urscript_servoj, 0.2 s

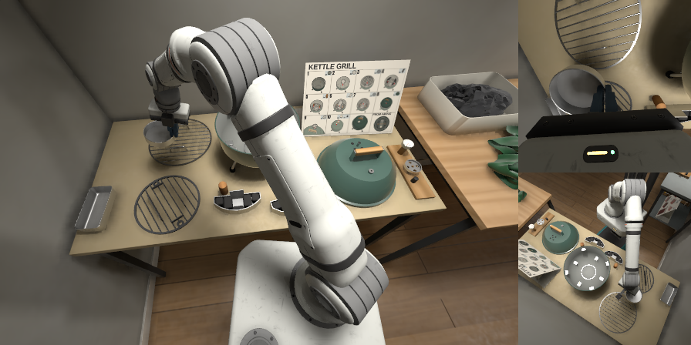R joints -45 41 82 11 49 34, 501 480 931, 0 20 -98, 7 -98 -20, 3. Torso joints 472. Camera -6 154 1490, 54 3 -84, 6 -100 0
servoj([-0.7795, 0.7117, 1.4373, 0.1875, 0.8637, 0.5916])
rq_move(249)
set_torso([0.472])

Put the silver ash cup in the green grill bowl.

servoj([-0.7161, 0.6366, 1.4960, 0.1589, 0.9102, 0.5318])
rq_move(255)
